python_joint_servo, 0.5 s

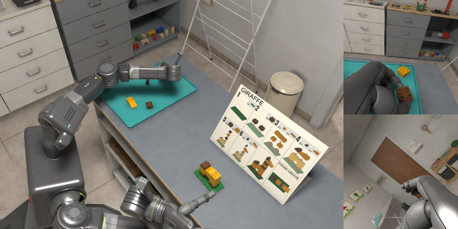R joints 77 20 13 133 -20 -101 77, 450 -445 425, 99 -11 6, -12 -99 11, 96, tips 15 -12 123, 21 106 124, 4 106 125, -13 107 122, -28 104 102. L joints 103 39 -93 59 39 -99 156, 687 496 72, 56 39 -73, 56 -83 0, 15, tips 15 -25 124, 15 -67 125, 7 -43 67, -10 -41 60, -21 -40 54. Torso joints 160. Base. Camera 220 -716 1174, 24 62 -75, 94 -35 0
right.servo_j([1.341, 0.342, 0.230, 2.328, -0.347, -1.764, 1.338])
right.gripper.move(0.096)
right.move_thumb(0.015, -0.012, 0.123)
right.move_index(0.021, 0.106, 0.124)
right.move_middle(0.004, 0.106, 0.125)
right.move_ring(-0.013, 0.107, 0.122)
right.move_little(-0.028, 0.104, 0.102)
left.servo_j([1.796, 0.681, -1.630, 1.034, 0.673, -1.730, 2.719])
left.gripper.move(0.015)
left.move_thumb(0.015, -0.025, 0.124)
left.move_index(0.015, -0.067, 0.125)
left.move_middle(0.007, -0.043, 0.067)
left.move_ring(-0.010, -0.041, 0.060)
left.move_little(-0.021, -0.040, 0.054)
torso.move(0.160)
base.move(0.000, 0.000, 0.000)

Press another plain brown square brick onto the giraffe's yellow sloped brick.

right.servo_j([1.336, 0.340, 0.231, 2.328, -0.348, -1.761, 1.340])
left.servo_j([1.847, 0.740, -1.607, 1.491, 0.689, -1.788, 2.704])
left.gripper.move(0.000)
left.move_thumb(0.016, -0.039, 0.121)
left.move_index(0.017, -0.054, 0.122)
left.move_middle(0.007, -0.045, 0.063)
left.move_ring(-0.010, -0.042, 0.056)
left.move_little(-0.021, -0.041, 0.052)
